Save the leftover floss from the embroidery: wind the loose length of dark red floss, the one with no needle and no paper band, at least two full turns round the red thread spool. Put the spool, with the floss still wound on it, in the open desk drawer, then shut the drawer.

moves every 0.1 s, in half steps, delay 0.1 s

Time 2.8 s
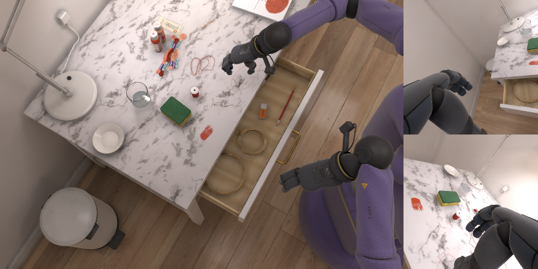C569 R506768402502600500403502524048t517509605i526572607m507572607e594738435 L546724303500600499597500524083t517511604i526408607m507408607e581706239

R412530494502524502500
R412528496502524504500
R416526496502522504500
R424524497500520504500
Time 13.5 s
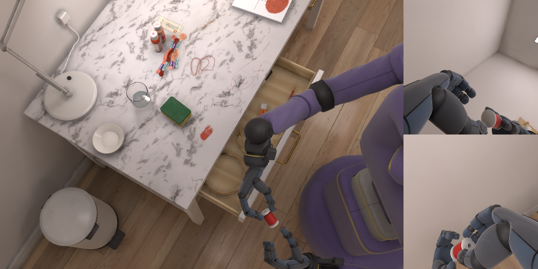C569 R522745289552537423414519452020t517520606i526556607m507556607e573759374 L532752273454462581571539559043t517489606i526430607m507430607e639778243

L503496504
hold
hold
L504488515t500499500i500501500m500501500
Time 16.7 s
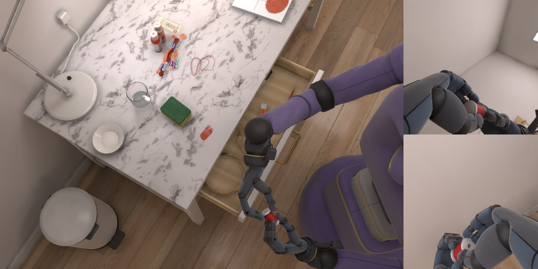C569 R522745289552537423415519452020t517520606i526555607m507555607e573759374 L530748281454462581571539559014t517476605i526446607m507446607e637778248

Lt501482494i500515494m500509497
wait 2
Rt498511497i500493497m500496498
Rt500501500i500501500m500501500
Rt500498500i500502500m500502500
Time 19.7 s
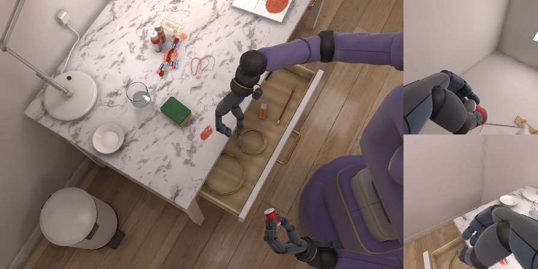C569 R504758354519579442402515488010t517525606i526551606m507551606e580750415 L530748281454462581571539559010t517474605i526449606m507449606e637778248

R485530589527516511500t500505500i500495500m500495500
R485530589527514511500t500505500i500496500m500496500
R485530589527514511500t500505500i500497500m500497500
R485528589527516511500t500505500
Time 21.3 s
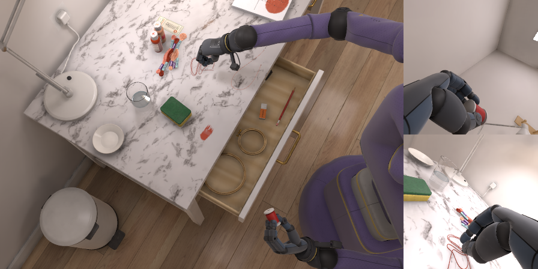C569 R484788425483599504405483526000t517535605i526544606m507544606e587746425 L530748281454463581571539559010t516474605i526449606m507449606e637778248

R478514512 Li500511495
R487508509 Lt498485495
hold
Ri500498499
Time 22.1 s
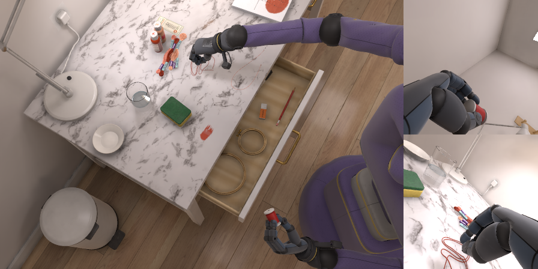C569 R480791428483598504405483526000t517535605i526543606m507543606e584746422 L530748281454463581571539559009t517474605i526449606m507449606e637778248

hold
Lt499482494i500513494
R502494498
hold
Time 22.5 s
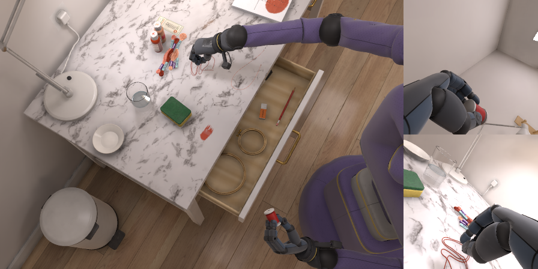C569 R480791428483598504405483526000t517535605i526543606m507543606e584746422 L530748281454463581571539559009t517474605i526449606m507449606e637778248

hold
R502512500
R504528502
R504530502
R504522502
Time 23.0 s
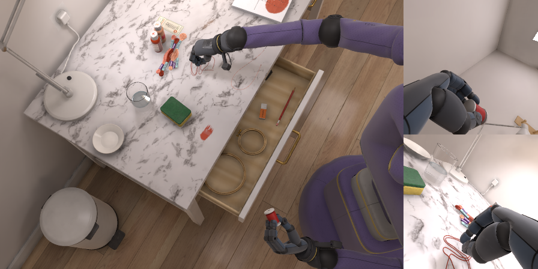C569 R480795428483599504405483526000t517535605i526543606m507543606e584748420 L530748281454463581571539559009t517474605i526449606m507449606e637778248

R502514502
R502510500
hold
hold
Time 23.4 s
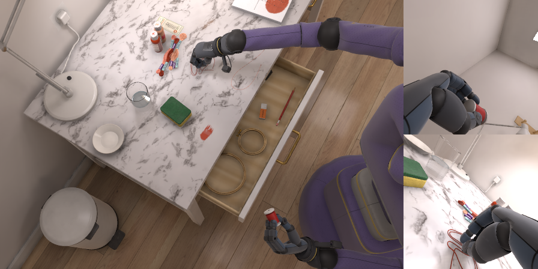C569 R480799429483598504405483526000t517535605i526543606m507543606e583748419 L530748281454462581571539559009t517474605i526449606m507449606e637778248

hold
R502498498
R502502498
R502506498
R502506500
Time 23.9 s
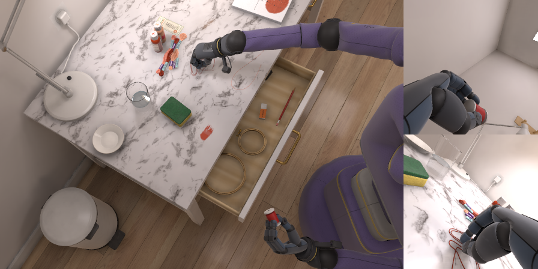C569 R480800429483598504405483526000t517535605i526543606m507543606e583749419 L530748281454462581571539559009t517474605i526449606m507449606e637778248

R502504500
R502504498
R504504498
R504506498
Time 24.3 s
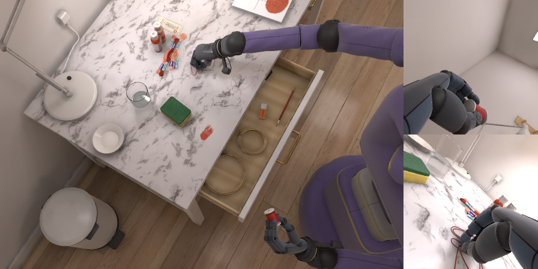C569 R480802429483598504405483526000t517535605i526543606m507543606e583749418 L530748281454462581571539559009t517474605i526449606m507449606e637778248

R502496498t500506498i500495498m500498499
Rt501513495i500490495m500495498
Rt502518492i500488493m500493497
Rm500494497
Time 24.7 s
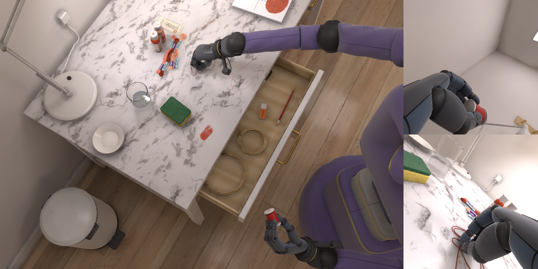C569 R480802429483599504405483526000t517536605i526542606m507542606e582749418 L530748281454463581571539559009t517474605i526449606m507449606e637778248

Rt502516493
Rt502515493m500495498
R504496498t501510495i500493496m500498498
R505498491502504500500t500502499i500498499m500501500
R507498477502506500500t499498500i500501500m500502501
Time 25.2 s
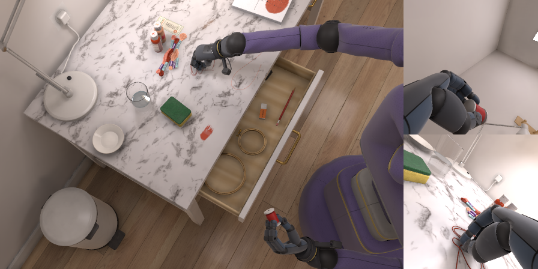C569 R480802428483598505405483527000t517537604i526543606m507543606e583749418 L530748281454462581571539559009t517474605i526449606m507449606e637778248

R509498459500510500500
R510500447498514500500t500501499i500498499m500499500
R512502437500516500500t501509497i500493497m500496499
R514502431500516500500t502515494i500488494m500494497
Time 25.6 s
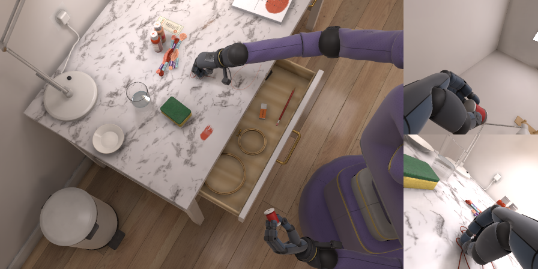C569 R481802418484598507408483536000t516536604i526543606m507543606e584754414 L530748281454462581571539559009t517474605i526449606m507449606e637778248

R514504431500518502500t502516493i500488493m500494497
R516504431500518500500m500494497
R520504432500518500500
R526506437500516500500i500488493m500494497
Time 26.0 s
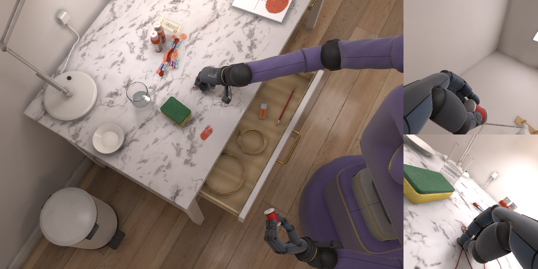C569 R484803405484598509414482547000t517538603i526542606m507542606e586760406 L530748281454462581571539559009t517474605i526449606m507449606e637778248

R535508444500510500500t502514494 Lt498482494
R546508451
R558510456
R563512461498500498500
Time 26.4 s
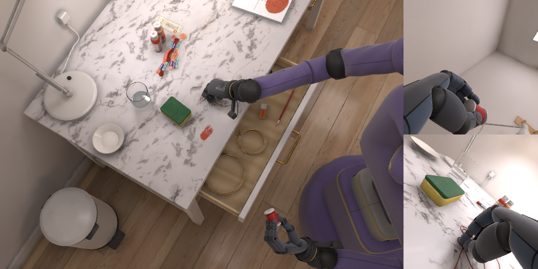C569 R493803394484598510416481551000t517539603i526542606m507542606e591765403 L530748281454462581571539559009t517474605i526449606m507449606e637778248

R563514463
R563514463t502514494
R558516467
R550516472
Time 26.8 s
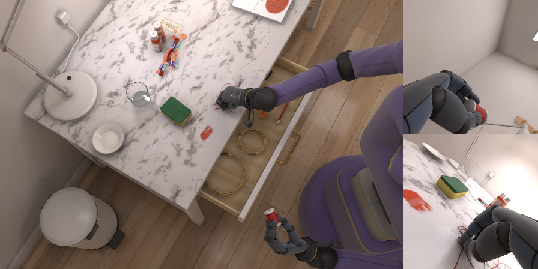C569 R504803388483598510417480551000t517539603i526543606m507543606e600769404 L530748281454462581571539559009t517474605i526449606m507449606e637778248

R541514477
R535514480
R530512485
R523512489
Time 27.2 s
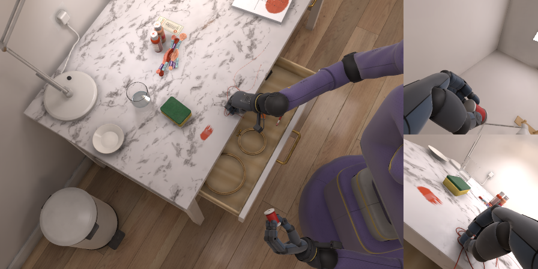C569 R510803384483598510416481551000t517539603i526543606m507543606e604771403 L530748281454462581571539559009t517474605i526449606m507449606e637778248

R515512492
hold
hold
hold
R511510495
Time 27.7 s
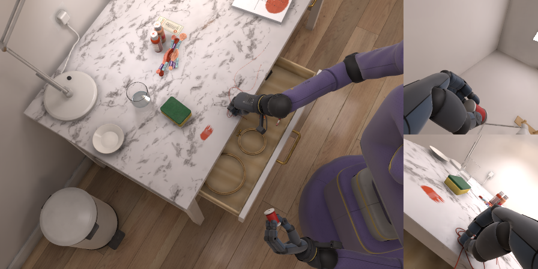C569 R511803383484598510417481552000t517539603i526543606m507543606e605771403 L530748281454462581571539559009t517474605i526449606m507449606e637778248

R515508492
R515506494
hold
hold
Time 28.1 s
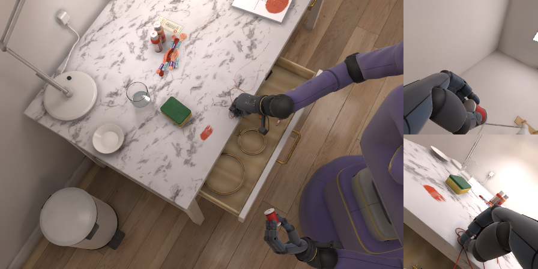C569 R513803382484598510416481551000t517539604i526543606m507543606e606771403 L530748281454462581571539559009t517474605i526449606m507449606e637778248

hold
R500502500
R498494502t502513494
R500478502500498498500t501507497i500494496m500499499
R502466500502494498500t500495500i500506499m500508500
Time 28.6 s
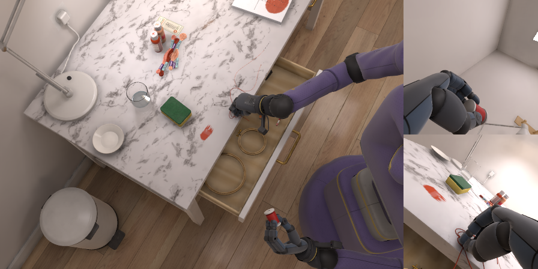C569 R512802383485598510416482551000t517539604i526542606m507542606e605771403 L530748281454462581571539559009t517474605i526449606m507449606e637778248

R507472495504484498500t500486502i500513501m500513501
R509486493506474499500t500486502i500512501
R511496491510468499500m500508501
R511496493510466499500
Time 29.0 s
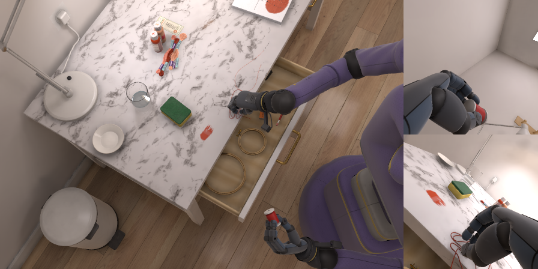C569 R513798382484598511410481539012t517527605i526554607m507554607e606769409 L530748281454462581571539559009t517474605i526449606m507449606e637778248

R511498491510466497500
R511496491510468497500
R511496491508468497500t500499500 Lt497482494m500505499
R511496493508466499500
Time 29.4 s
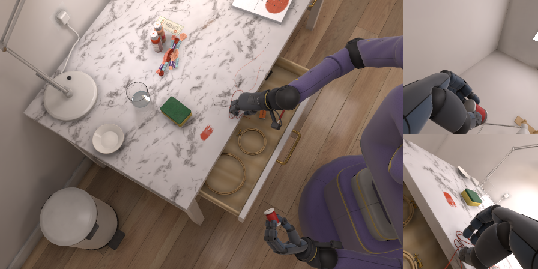C569 R515797380483597515403481514017t517524606i526556607m507556607e607765416 L530748281454462581571539559009t517474605i526449606m507449606e637778248

R511496493510466499500e496470538
R511496491510466497500
R509496493510468497500
R509496493508468497500
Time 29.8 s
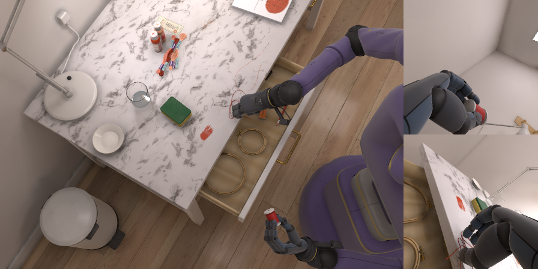C569 R517797379480596517403483485017t517524606i526556607m507556607e606759423 L530748281454463581571539559009t516473605i526449607m507448607e637778248

R511496493508466499500
R511496491510466499500
R511498491510468497500
R511496493510468497500
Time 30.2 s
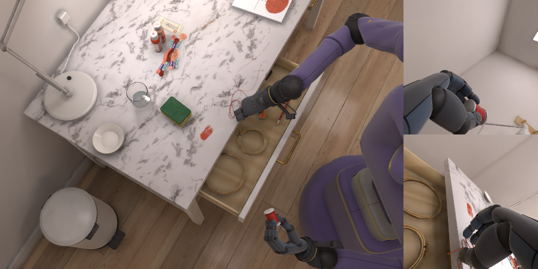C569 R518797377477596519408485463017t517524606i526556607m507556607e604752429 L530748281454462581571540559009t516473605i526449607m507448607e637778248

R511496495508466497500
R511496493508466499500
R511496493510468499500
R511494493510468497500
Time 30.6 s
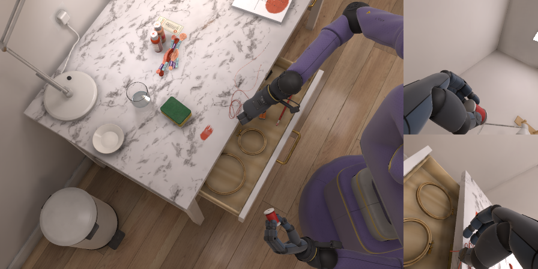C569 R520797376474595519420490441017t517524606i526556607m507556607e601745434 L530748281454462581571539559009t516473605i526449607m507448607e637778248

R511494493510466497500
R511496493508466497500
R509496493508470499500
R509496495508474499500
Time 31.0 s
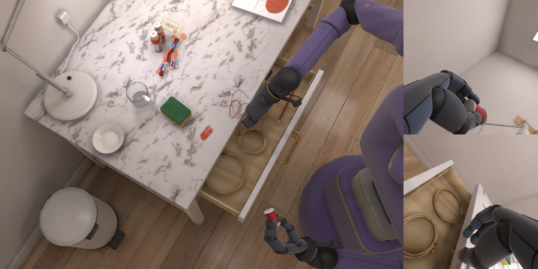C569 R521796375471594519437496422017t517524606i526556607m507556607e598738436 L530748281454462581571539559009t516473605i526449607m507448607e637778248

R509498495506480499500
R506500497504484498500
R504506497
R502512498500496500500
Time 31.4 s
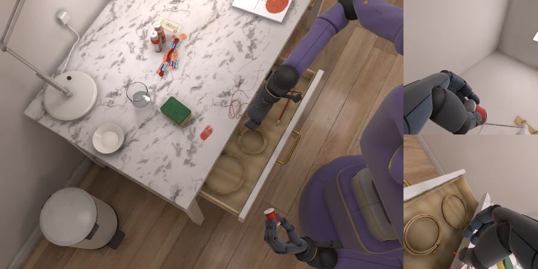C569 R522796374469593519449500414017t517524606i526556607m507556607e596736437 L530748281454462581571539559009t516473605i526449607m507448607e637778248

hold
R502502498
hold
hold
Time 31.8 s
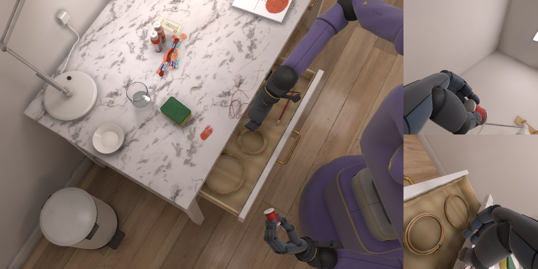C569 R522798374469593518449500414017t517524606i526556607m507556607e596737436 L530748281454462581571539559009t516473605i526449607m507448607e637778248

R497504508t500501500i500499500m500499500
R492512517
R490516519
R492516515
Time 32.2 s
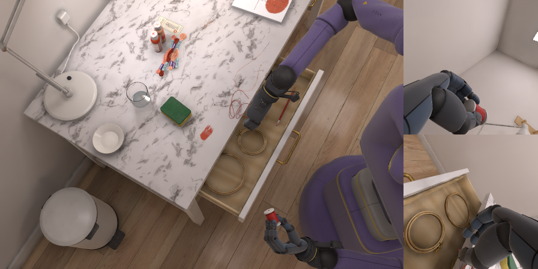C569 R521800376469593518449500414016t517524606i526556607m507556607e596737436 L530748281454463581571539559009t516473605i526449607m507448607e637778248

R495514507
R496512502
R498510502
R500506502
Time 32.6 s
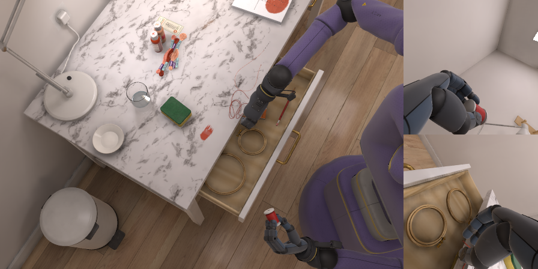C569 R519804378469593518449500414015t517525606i526555607m507555607e596738436 L530748281454463581571539559009t516473605i526449607m507448607e637778248

hold
hold
Rt500505500i500494500m500494500
hold
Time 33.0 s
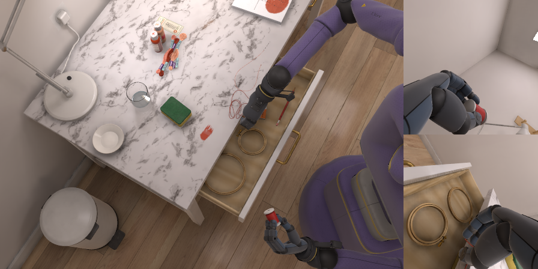C569 R519805378469593518449500414014t517525606i526554607m507554607e596739435 L530748281454462581571539559009t516473605i526449607m507448607e637778248

Rt500505500i500494500m500494500
Rt500505500i500494500m500494500
Rt500505500i500494500m500494500
Rt500505500 Lt499483494i500514493
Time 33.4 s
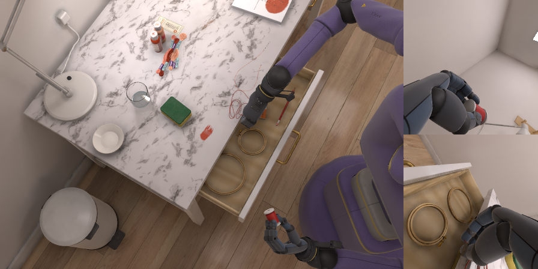C569 R519805378469593518449500414000t517532606i526546607m507546607e596739435 L530748281454462581571539559009t516473605i526449607m507448607e637778248

Rt500505500i500494500m500494500
Rt500505500
Rt500506499
Rt500507499
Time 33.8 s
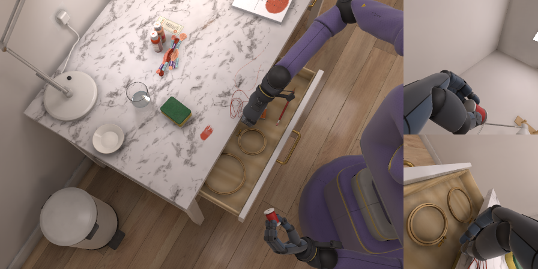C569 R519805378469593518449500414000t517534607i526543608m507543608e596739435 L530748281454462581571539559009t517473605i526449607m507449607e637778248

Rt502518493i500488493m500492496
Rt504531483i500478485m500486492
Rt506540473i500472478m500483489
Rt506538474
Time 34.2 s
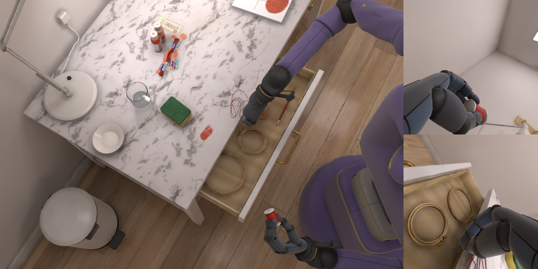C569 R519805378469593518449500414000t517539605i526541607m507541607e596739435 L530748281454462581571539559009t517473605i526449607m507449607e637778248

Rt506535475
Ri500475480
Rt506534476
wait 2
R502484498498502498500
R504470497495504493500
R508450497489508491500
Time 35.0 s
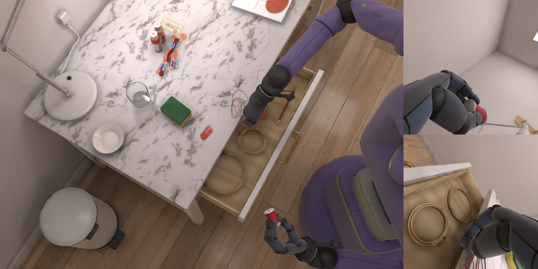C569 R519802378471594517448500415000t517540605i526540606m507540606e596737436 L530748281454462581571539559009t517473605i526449607m507449607e637778248

R511434495485510488500
R511416491480514483500
R510404487476516481500
R508400481476516479500
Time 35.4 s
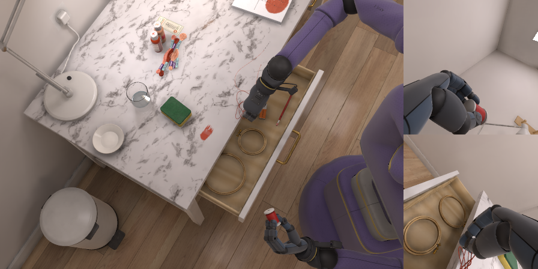C569 R521788376481598507441495419000t517540605i526540606m507540606e595728440 L530748281454462581571540559009t517473605i526449607m507449607e637778248

R503398474476514479500
R500400466476514479500
R499402462476516481500
R499404460476516481500
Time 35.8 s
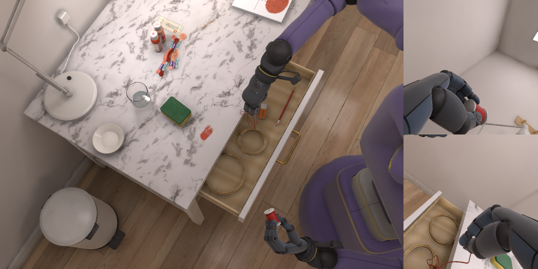C569 R522767370496600491431491428000t517540605i526540606m507540606e593724440 L530748281454462581571539559009t517473605i526449607m507449607e637778248

R497402461478516481500
R499404460478514481500
R499406458476514481500
R500414452476516481500
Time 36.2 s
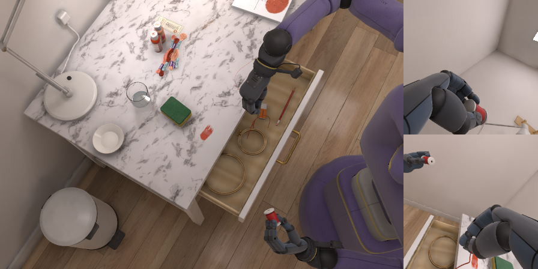C569 R521747361508596474422489438000t517540605i526540606m507540606e586725437 L530748281454462581571539559009t517473605i526449607m507449607e637778248

R500424446476516481500
R506440436476516479500
R507452426476516479500
R510468417476516481500
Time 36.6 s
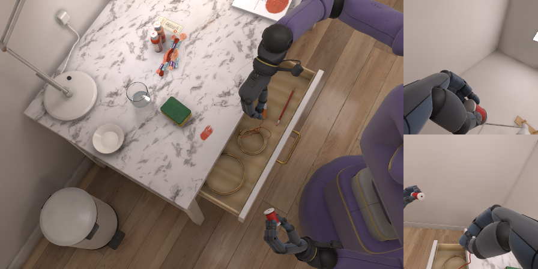C569 R521733348518588455414492450000t517540605i526540606m507540606e578728429 L530748281454462581571539559009t517473605i526449607m507449607e637778248

R513480409476516481500e463524453
R516488401474516481500
R516490399474516481500
R518492399474516481500
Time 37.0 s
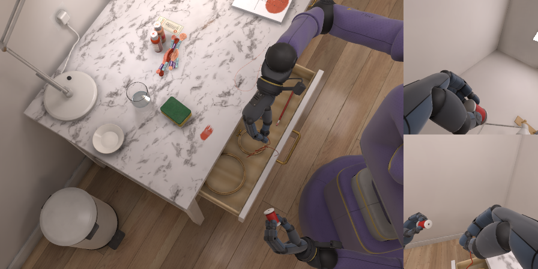C569 R524729328524575438408497461000t517540605i526540606m507540606e571734418 L530748281454462581571539559009t517473605i526449607m507449607e637778248

R518494399476516481500
R520498400476516481500
R524504402478514483500
R530512415487508490500
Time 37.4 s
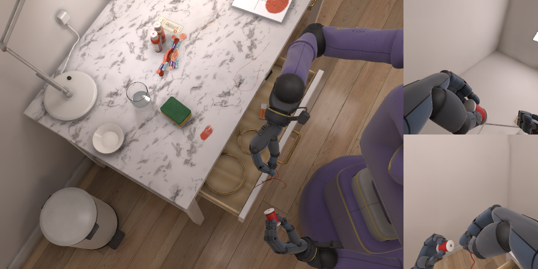C569 R527728306526559423404505472000t517540605i526540606m507540606e566742403 L530748281454462581571539559009t517473605i526449607m507449607e637778248

R533516429
R528516447
R525516459
R520512468
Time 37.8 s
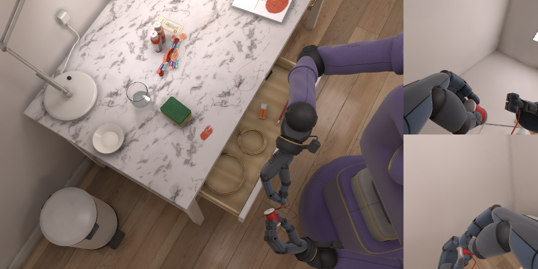C569 R533732292526555421404507474000t517540605i526540606m507540606e565747393 L530748281454462581571539559009t517473605i526449607m507449607e637778248

R515508478
R510504487
hold
hold
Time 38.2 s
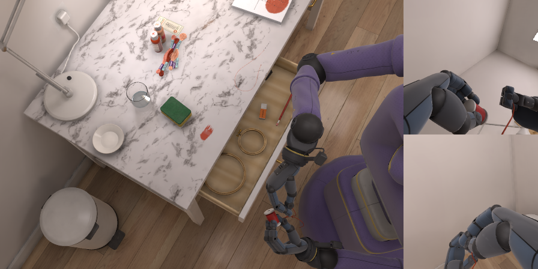C569 R535734288525555421404507474000t517540605i526540606m507540606e566748390 L530748281454462581571539559009t517473605i526449607m507449607e637778248

hold
hold
hold
hold
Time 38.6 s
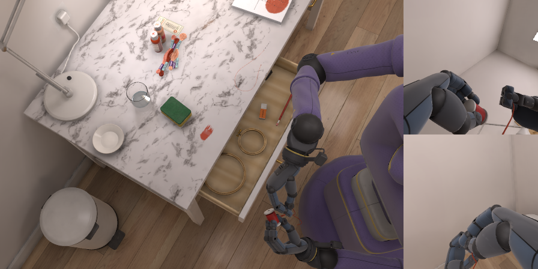C569 R535734288526555421404507474000t517540605i526540606m507540606e566748390 L530748281454462581571539559009t517473605i526449607m507449607e637778248

hold
R487484527
R471474557
R461478576
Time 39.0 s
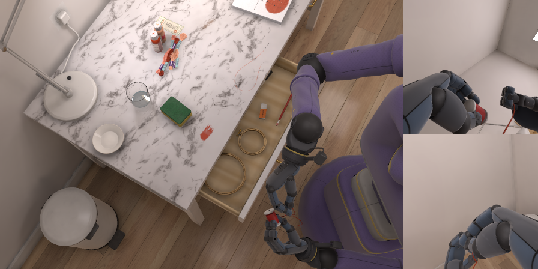C569 R532731294525555421404507474000t517540605i526540606m507540606e566746395 L530748281454462581571539559009t517473605i526449607m507449607e637778248

R458490580e510476566
R459510576e519484563
R464510564500500498500e518488549
R474432535e480460512
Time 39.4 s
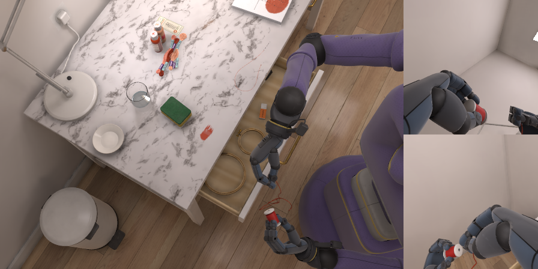C569 R524732308526555421404507474000t517540605i526540606m507540606e569743408 L530748281454462581571539559009t517473605i526449607m507449607e637778248

R481334510e439416473
R491314495
R502458496
R512624501
